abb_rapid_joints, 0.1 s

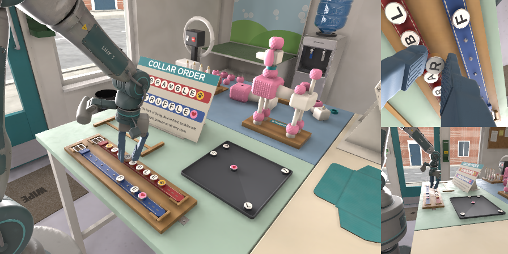R joints -13 12 125 10 49 -47, 400 117 888, -12 10 -99, -78 60 16, 22. Torso joints 67. Base. Camera 44 -446 1370, 66 56 -50, 66 -75 4
MoveAbsJ [-12.9,12.0,125.0,9.8,48.6,-46.5], vmax, fine, tool0;
g_MoveTo 22.2;
Set_torso [67.2];
Set_base [0.0,0.0,0.0];

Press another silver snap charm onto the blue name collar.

MoveAbsJ [-20.0,11.3,126.1,8.6,49.9,-56.0], vmax, fine, tool0;
g_MoveTo 12.5;
Set_base [0.0,0.1,0.0];
